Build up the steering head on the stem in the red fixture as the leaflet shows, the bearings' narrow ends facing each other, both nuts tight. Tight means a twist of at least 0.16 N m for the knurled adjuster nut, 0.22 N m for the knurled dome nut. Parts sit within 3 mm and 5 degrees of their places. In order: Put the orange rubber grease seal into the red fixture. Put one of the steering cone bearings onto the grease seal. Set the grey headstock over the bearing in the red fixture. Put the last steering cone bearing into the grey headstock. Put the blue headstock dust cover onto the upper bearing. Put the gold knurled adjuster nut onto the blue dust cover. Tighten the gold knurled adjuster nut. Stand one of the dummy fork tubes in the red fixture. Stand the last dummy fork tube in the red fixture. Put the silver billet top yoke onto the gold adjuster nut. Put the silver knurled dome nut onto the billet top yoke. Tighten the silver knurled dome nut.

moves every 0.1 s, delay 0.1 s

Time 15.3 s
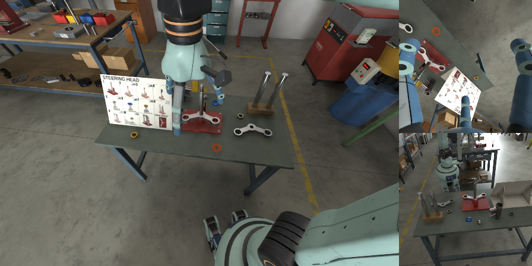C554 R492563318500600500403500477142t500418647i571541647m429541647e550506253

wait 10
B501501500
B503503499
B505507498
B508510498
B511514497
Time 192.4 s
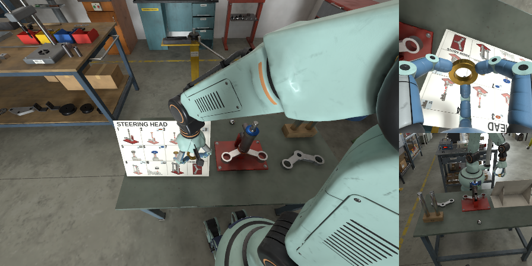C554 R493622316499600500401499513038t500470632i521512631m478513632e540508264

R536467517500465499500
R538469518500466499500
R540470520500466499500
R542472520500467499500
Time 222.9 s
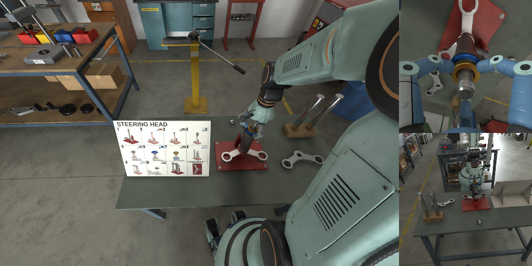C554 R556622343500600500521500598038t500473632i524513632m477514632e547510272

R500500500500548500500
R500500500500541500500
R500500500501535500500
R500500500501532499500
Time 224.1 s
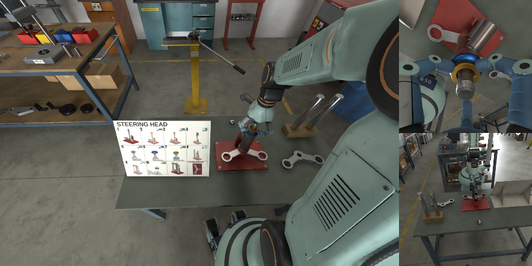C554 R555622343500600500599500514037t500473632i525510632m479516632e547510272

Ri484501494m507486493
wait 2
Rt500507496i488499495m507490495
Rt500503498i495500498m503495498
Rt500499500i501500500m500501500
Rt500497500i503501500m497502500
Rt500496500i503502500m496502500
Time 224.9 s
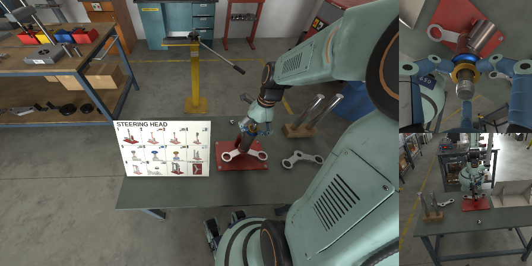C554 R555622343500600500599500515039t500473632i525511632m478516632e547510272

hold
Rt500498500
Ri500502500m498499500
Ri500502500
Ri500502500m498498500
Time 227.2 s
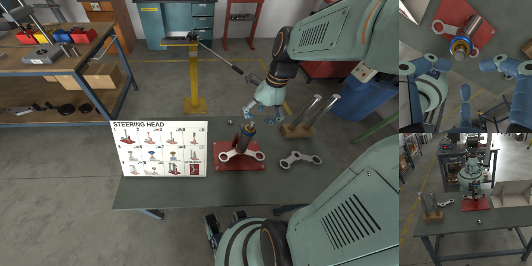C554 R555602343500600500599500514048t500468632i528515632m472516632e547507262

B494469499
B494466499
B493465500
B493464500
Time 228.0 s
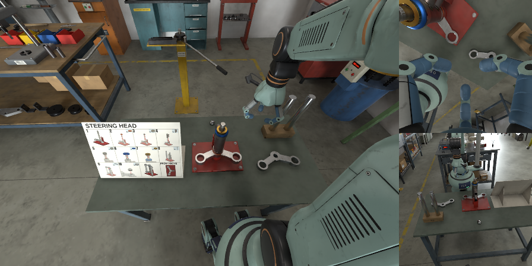C554 R555602343500600500599500514048t500468632i528515632m472516632e546508263

R500500500 B495474499
B496478499
B497482500
B498488500
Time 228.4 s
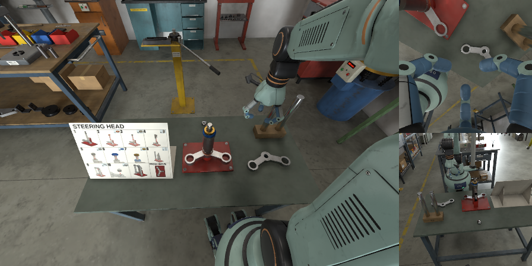C554 R555602343500600500599500514048t500468632i528515632m472516632e546508263

B498493500
hold
hold
hold
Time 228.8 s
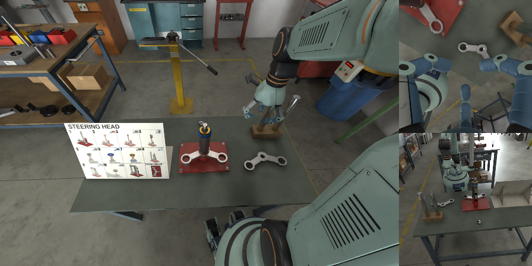C553 R555602343500600500599500514048t500468632i528515632m472516632e546507263

hold
hold
hold
hold
R504491504
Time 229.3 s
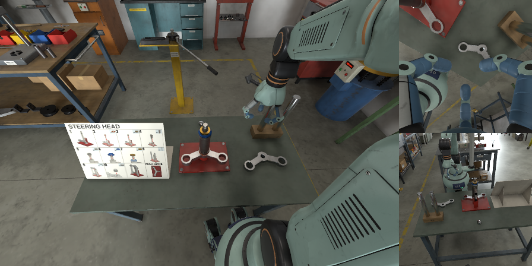C554 R555602343500600500599500514048t500468632i528515632m472516632e546507263

R509482510
R518477521
R527477530500499500500
R533482536
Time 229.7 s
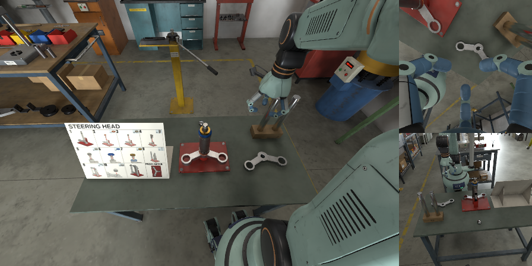C553 R561594350500600500599500514048t500468632i528515632m472516632e548509269

R536489539500499500500
R537497541
R537505541500499499500
R536514539
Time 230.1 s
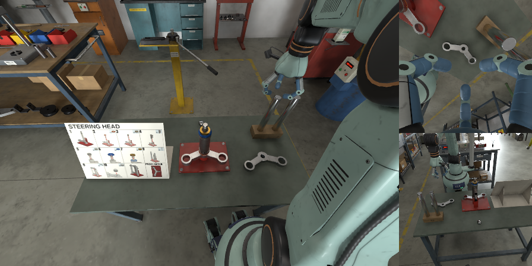C553 R575590364499600500599501516048t500468632i528515632m472516632e552514282

R532520535501499500500
R526525528
R518526520
R509521511
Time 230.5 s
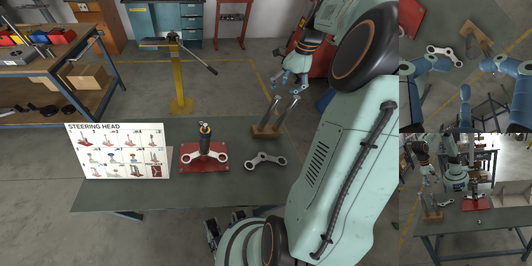C554 R590599380499600499599501517048t500468632i528516632m472516632e562525300

R503515505
R501507501
hold
R500500500
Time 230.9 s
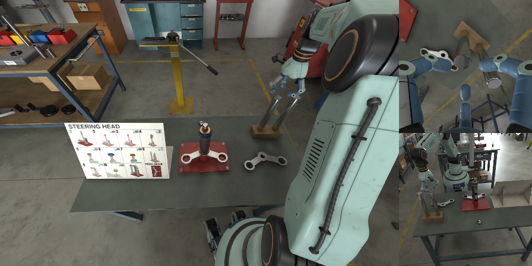C554 R591604382499600500599501517048t500468632i528516632m472516632e562527302

hold
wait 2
R498507498
R497514497500500499500
R498516498
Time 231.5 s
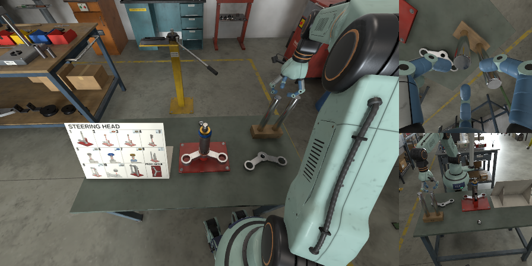C554 R591606381500600500599500517048t500468632i528516632m472516632e562526301

R499516499
R500517500
R500517500t500504500i496498500m504497500
R500515500
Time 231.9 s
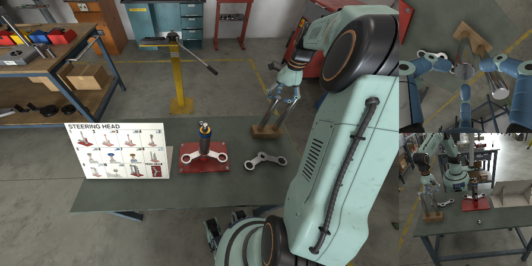C554 R591612381500600500599500517048t500468632i528516632m472516632e562527302

R500512500i496498500m504498500
R501507500t500506500i496498500m504498500
Ri496498500m504498500
Rt500502500i496498500m504498500
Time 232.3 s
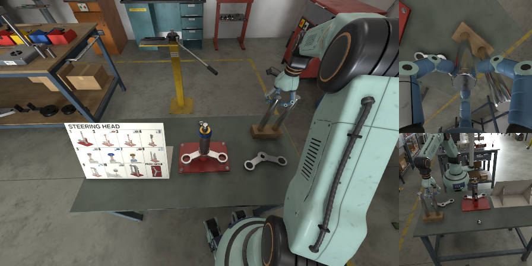C554 R591618381500600500599500517038t500473632i523513632m477513632e562528303

Rt500497500i496498500m504498500
Rt500498500i499500500m501500500
Rt500508496i491495494m510495494
Rt500517490i482489486m518489486
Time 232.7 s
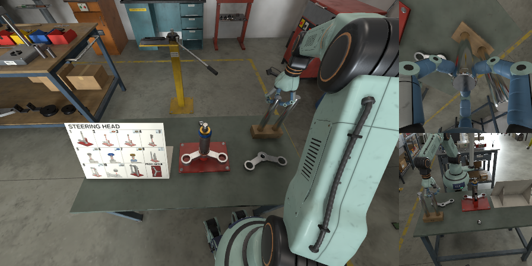C554 R591618381500600500599500517033t500473633i520512632m480512633e562528303

Rt500521486i476486479m524486478
R500497500t500520487i477486480m523486480
R500489500m522485481
R500478500
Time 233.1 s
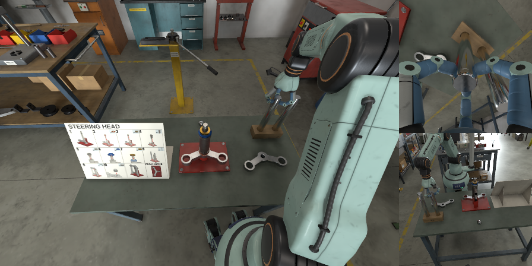C554 R591618381500600500599500517029t500476632i520510631m483512631e562528303

R500471499
R500469499
R498475495
R496481489
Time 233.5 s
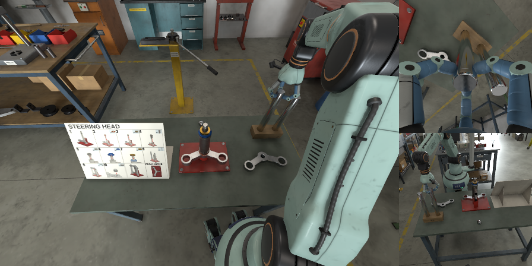C554 R591608381500600500599500517028t500476632i520510632m483512632e562526301

R492485476m520483481
R487484466
R482484459
R478484457
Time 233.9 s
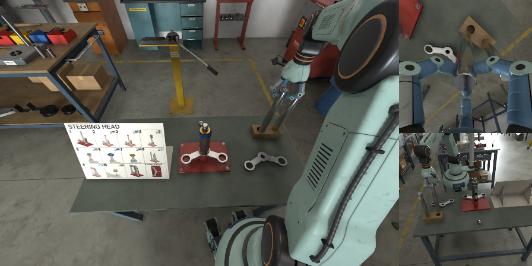C554 R586601369501600500599499517028t500476632i520510632m483512632e556517287

R475485457499501500500
R473485458
R469485460
R467486462499501501500m519482481
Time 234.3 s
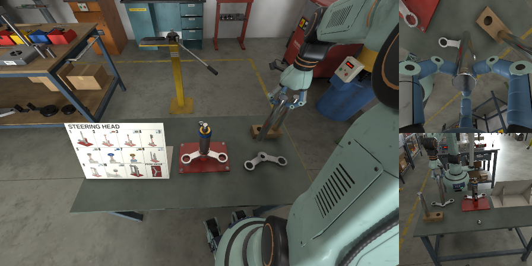C554 R575595351501600500599499516028t500476632i520510632m483512632e549509268

R464486464
R462486466
R460487471
R457488474500501501500
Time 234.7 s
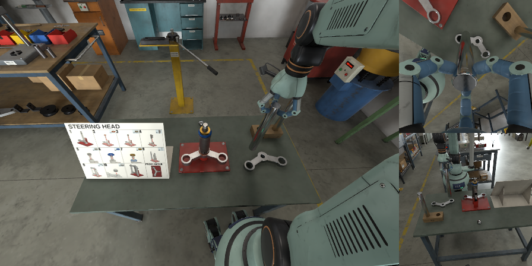C554 R561591338501600500599499515028t500476632i520510632m483511632e545506255

R455488477
R454489480
R451490483499501501500
R450490487
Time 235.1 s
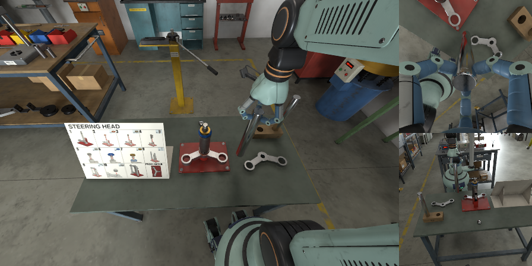C554 R540586327501600501599499514028t500476632i520510632m482511632e548505241

R449492491
R449493495500501501500
R447495499t500520486i476487480m519482481
R448497502
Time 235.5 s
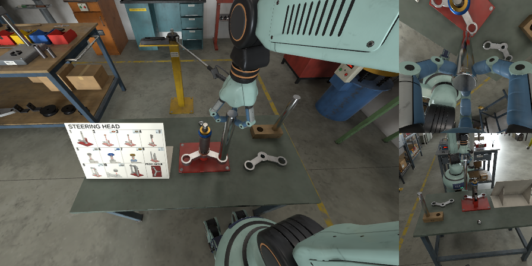C554 R520584323501600500599499513028t500476632i519510632m482511632e551505244

R447500506
R449503509500501501500
R451508511
R456512511
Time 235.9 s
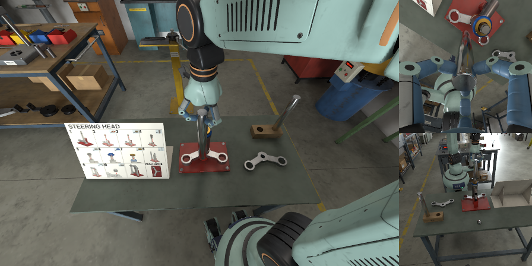C554 R499584326501600500599499512028t500476633i519510632m482510632e547506255

R466516510
R477518508
R489515505
R495509503
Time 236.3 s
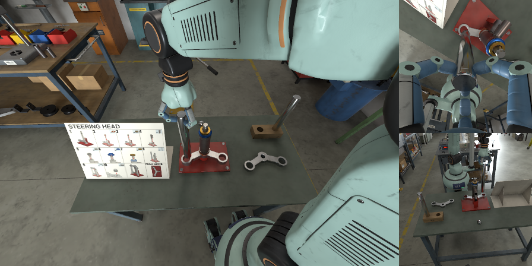C554 R484593330501600500599499512028t500476633i519510632m482510632e538509266

R499503501
R500500500t500521485i477487480m519482481
hold
hold
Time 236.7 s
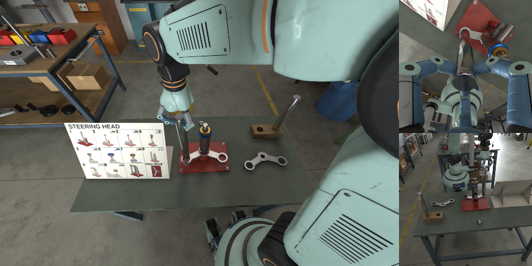C554 R483595330500600500599500512028t500476633i519510632m482510632e538509267

R499504501499500501500
R499510502
R499513501
R500511500
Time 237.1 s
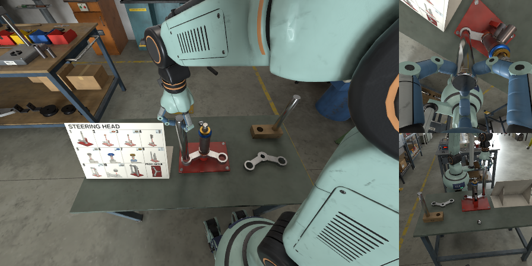C554 R483598331499600499599501512028t500476633i519510632m481509632e536510268

R500512500
R500517500
R500525500t500519487i476487480m525489479
R500531500
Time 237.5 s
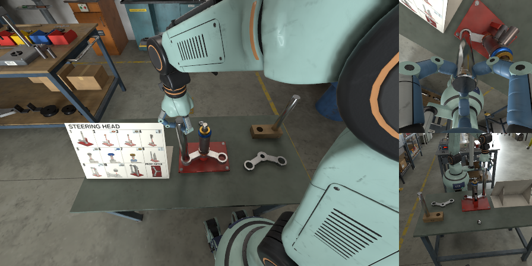C553 R482602332498600500599502512029t500477631i518511629m478507631e535510270

R500533501t500518489i478487484m528490480
R500533501
R500530500
R499525500
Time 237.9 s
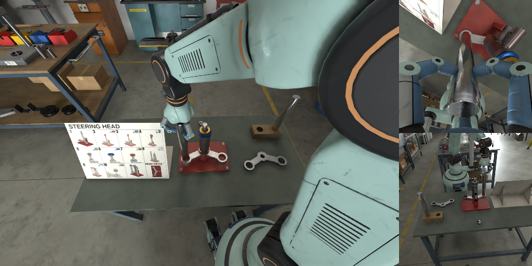C553 R482610331499600500599501511029t500477630i518511629m479510631e533511272

R499519501
hold
R500514500
R500513500
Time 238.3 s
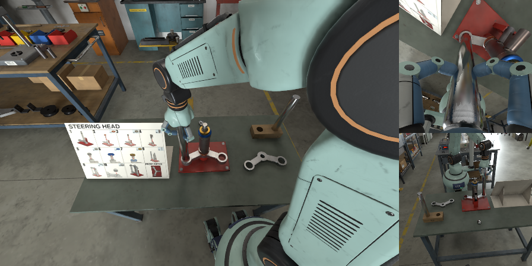C553 R482612332499600500599501511029t500477630i518511629m479511630e533511273

hold
R500509501
R500505501
R499501500
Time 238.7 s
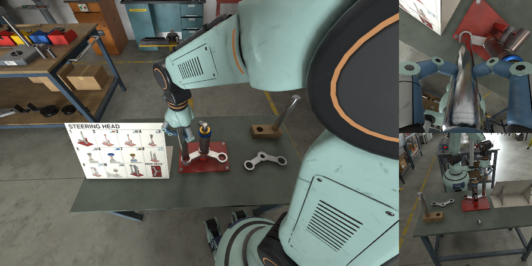C553 R482612331499600500599501512029t500477630i518511629m479511631e533511272

R499498500498500499500
R499495500
R499494500499500499500i477487482
R500495500499500499500
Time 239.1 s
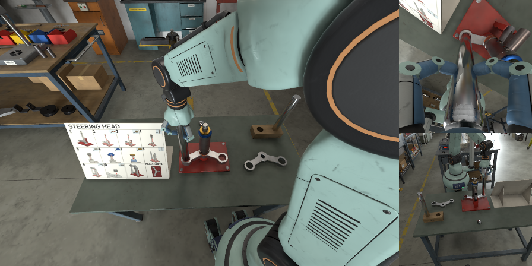C554 R482611331500600498599500511028t500478631i518510631m480511632e533511272

hold
R500498500
hold
hold
hold
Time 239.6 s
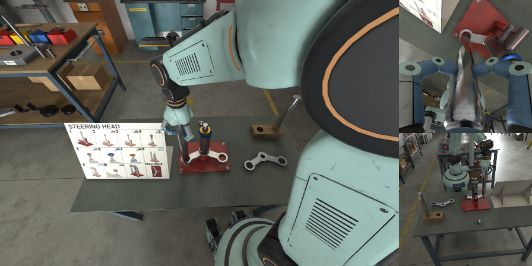C554 R482611331501600497599500511028t500478631i518510631m480511632e533512273

Ri477487480m525486479
R501498499501500500500
R501499499502500500500
R501499499
R501501500
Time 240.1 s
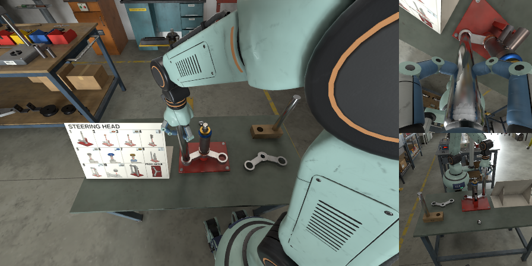C554 R482611331501600499599500511028t500478631i518510631m480511632e533511272

R501502500
R500503500
R500504500
R500504499
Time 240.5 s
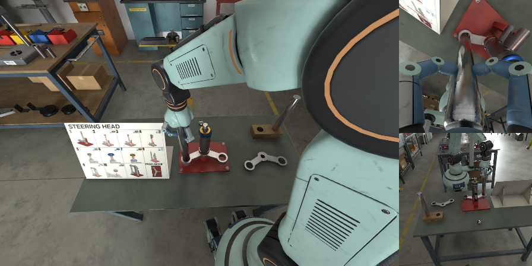C554 R482613331501600499599499511028t500478631i518510631m480511632e533512273

R500502499
R500500500
hold
hold
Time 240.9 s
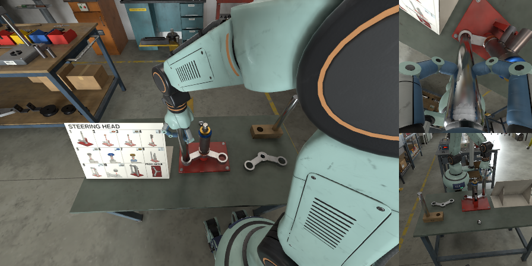C554 R482615331501600499599499511028t500478631i518510631m480511632e532512273

hold
R501506499
R501513499
R500517500
R500518500i476487479
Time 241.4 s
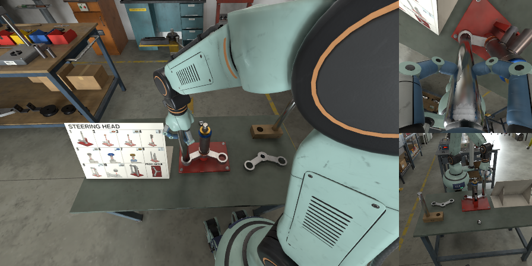C554 R482619331501600499599499511028t500478631i518510631m480511632e531513275

R500518500
R500515500
R500512499
R501507499
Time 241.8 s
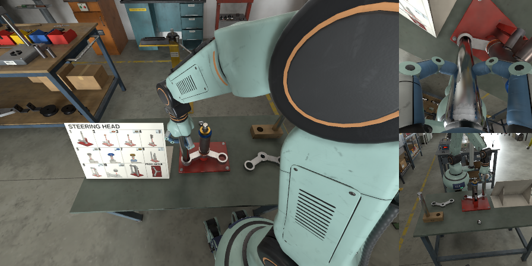C554 R482627331501600499599499511028t500478631i518510631m480511632e528515278

R500502500
R500501500
hold
hold
R500498500
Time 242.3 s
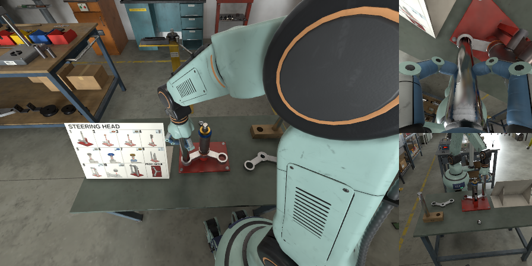C554 R482628331501600499599499511028t500478631i518510631m480511632e528515278

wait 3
R500500500t500516490i478488481m523487482
R500501500t500508496i489494493m511493494
R500503500t500499500i500500501m500500501
Rt500497500i502501500m498501500
Rt500495500i504502500m497502500
Rt500491500i509505500m493505500
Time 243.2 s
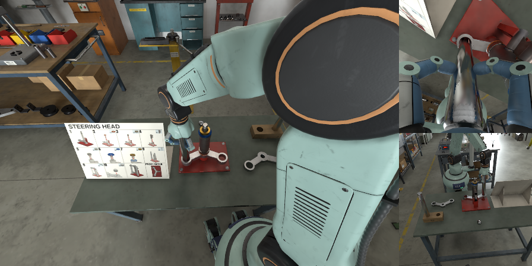C554 R482629331501600499599499511033t500474632i520511631m477512632e528515279

Rt500493501i509505501m492506501
Ri506504501m495504500
Rt500499501m499501500
Ri500500501
